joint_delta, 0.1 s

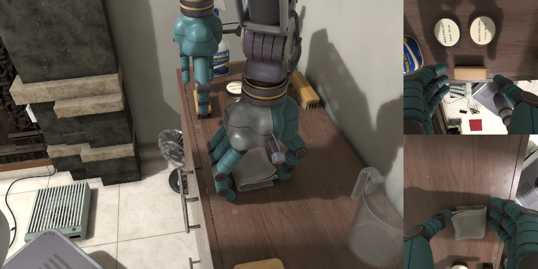R joints 37 44 6 105 -50 28 -124, 572 -496 33, 1 0 -100, -71 71 0, 110, tips 0 -71 232, 37 69 235, 0 68 235, -37 68 235. L joints -58 102 -76 65 74 70 40, 739 -216 75, 0 1 -100, -74 -67 0, 131, tips 0 81 232, 37 -78 235, 0 -78 235, -37 -78 234. Torso joints 198. Camera 97 -714 631, 58 46 -67, 59 -81 -4

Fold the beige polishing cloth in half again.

R502493509501510514494501t500500500i500500500m500500500r500500500 L500500500500500500500501t500501500i500500500m500500500r500500500
